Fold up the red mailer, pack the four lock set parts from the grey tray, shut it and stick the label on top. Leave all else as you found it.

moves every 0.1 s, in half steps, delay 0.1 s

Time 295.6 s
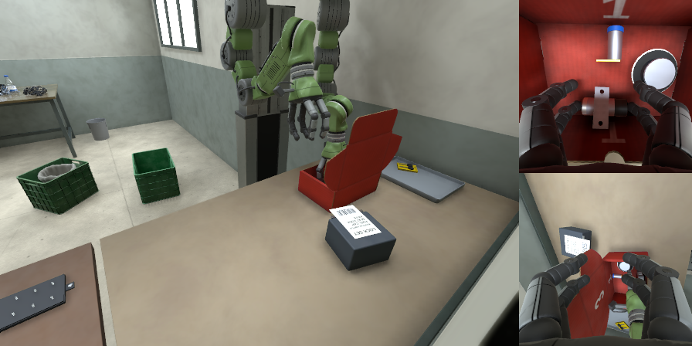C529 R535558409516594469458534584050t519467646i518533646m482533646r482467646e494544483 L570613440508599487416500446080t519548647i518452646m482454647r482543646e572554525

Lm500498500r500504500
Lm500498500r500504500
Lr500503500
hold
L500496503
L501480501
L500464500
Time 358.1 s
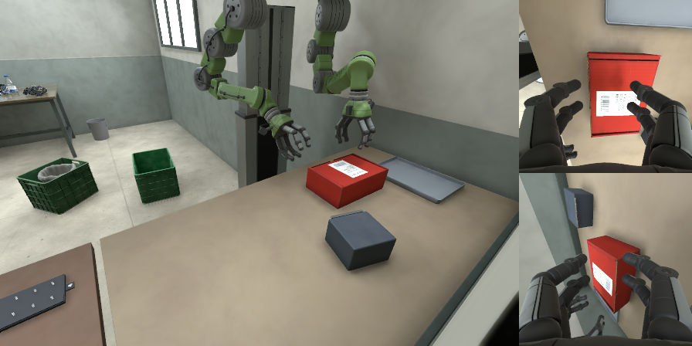C529 R536586443555557439469582549051t518466647i518533647m482534647r482467647e444540532 L588581458507599488553487416070t518543647i518457646m482457646r482543647e575543538

L542474560494500494500
L530482541497500494500
L515492521
hold
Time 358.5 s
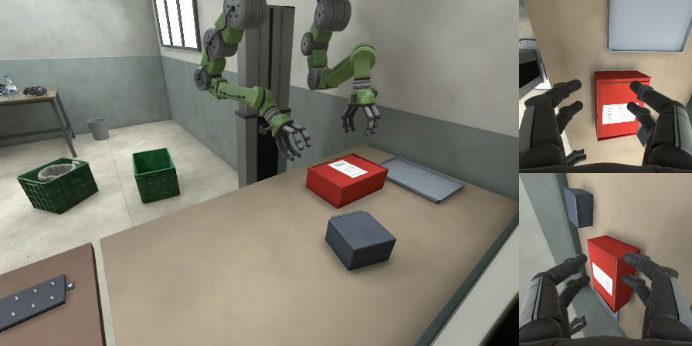C529 R536585443555557439469582549051t518466647i518533647m482534647r482467647e444540532 L597575471511598482552480417070t518543647i518457646m482457646r482543647e572542551

hold
L500500500500500500500
hold
hold
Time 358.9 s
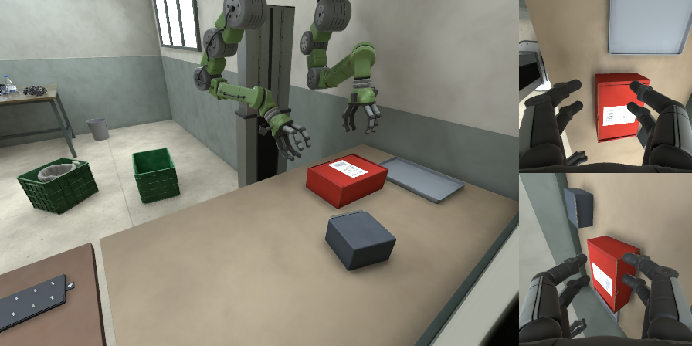C529 R536586443555557439469582549051t518466647i518533647m482534647r482467647e444540532 L598575472511598482552479417070t518543647i518457646m482457646r482543647e571541552

hold
hold
L501502499
L503502497
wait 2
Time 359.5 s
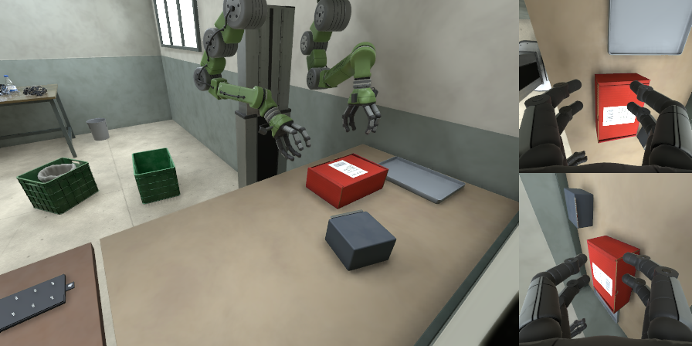C529 R536586443555557439469582549051t518466647i518533647m482534647r482467647e444540532 L598575471511598483552479417070t518543647i518457646m482457646r482543647e571542551

hold
hold
hold
hold
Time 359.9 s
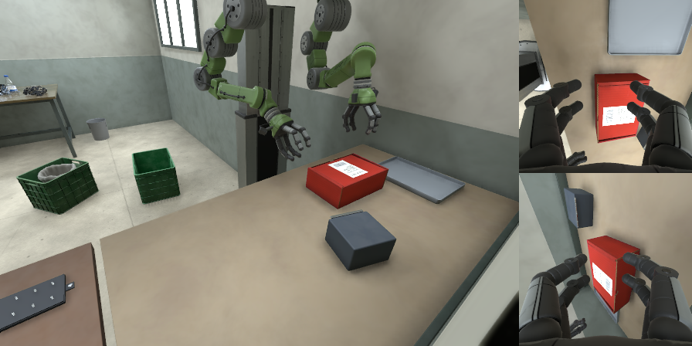C529 R536586443555557439469582549051t518466647i518533647m482534647r482467647e444540532 L598575471511598483552479417070t518543647i518457646m482457646r482543647e571542551

hold
hold
hold
hold
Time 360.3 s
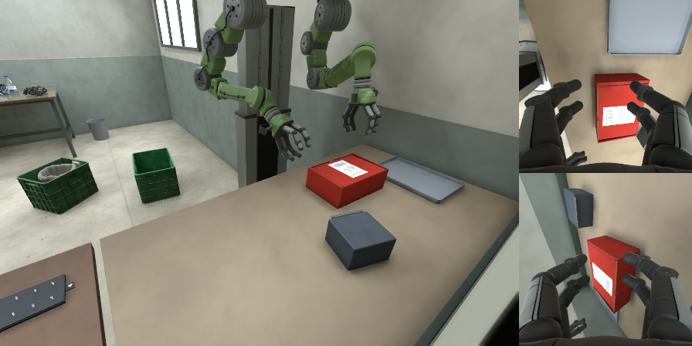C529 R536586443555557439469582549051t518466647i518533647m482534647r482467647e444540532 L598575471511598483552479417070t518543647i518457646m482457646r482543647e571542551

done
